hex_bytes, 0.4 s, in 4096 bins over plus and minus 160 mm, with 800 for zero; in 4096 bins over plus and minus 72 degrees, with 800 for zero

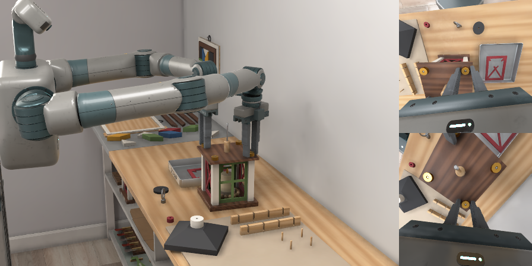R 169 721 1977, 0 100 -1, 72 1 70, 31. L 15 720 2068, 0 100 0, -38 0 93, 31. Base. Camera 918, 0 31 95, 100 1 0

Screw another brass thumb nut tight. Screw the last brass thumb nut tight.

8038087FC7F58022C4C118058067FF7FE7FF2AEC13800800800
